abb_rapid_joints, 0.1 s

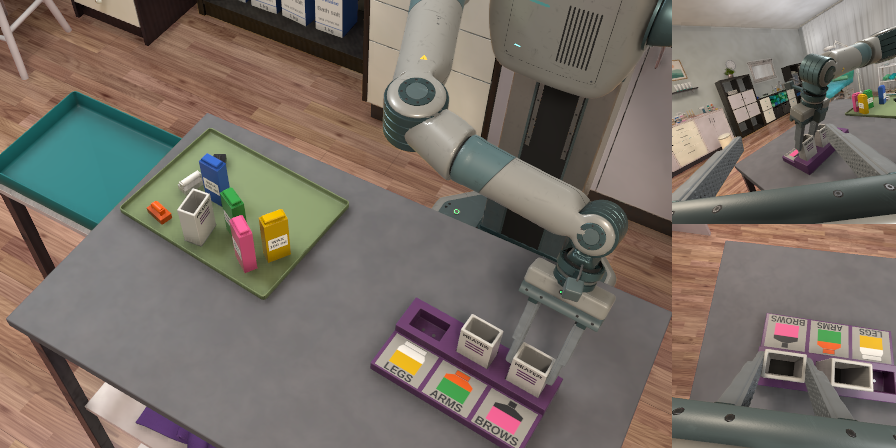R joints 85 -14 -92 71 -121 88 89, 656 222 96, 44 -3 -90, -5 -100 0, 58. L joints -3 33 47 124 -77 74 -43, 488 422 248, 75 -65 -7, -66 -74 -12, 128. Torso joints 683. Base. Camera 1344 289 1243, -53 -33 -78, -53 85 -1
T_ROB_R: MoveAbsJ [85.3,-13.6,-91.6,71.5,-120.7,87.6,89.3], vmax, fine, tool0;
T_ROB_R: g_MoveTo 58.3;
T_ROB_L: MoveAbsJ [-3.5,32.9,46.8,123.6,-76.7,74.1,-43.1], vmax, fine, tool0;
T_ROB_L: g_MoveTo 128.0;
Set_torso [682.9];
Set_base [0.0,0.0,0.0];

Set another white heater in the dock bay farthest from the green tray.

T_ROB_R: MoveAbsJ [85.2,-13.7,-91.7,71.5,-120.7,87.6,89.4], vmax, fine, tool0;
T_ROB_R: g_MoveTo 71.3;
T_ROB_L: MoveAbsJ [-3.4,32.9,46.8,123.5,-76.7,74.1,-43.2], vmax, fine, tool0;
Set_base [0.0,-0.1,0.0];
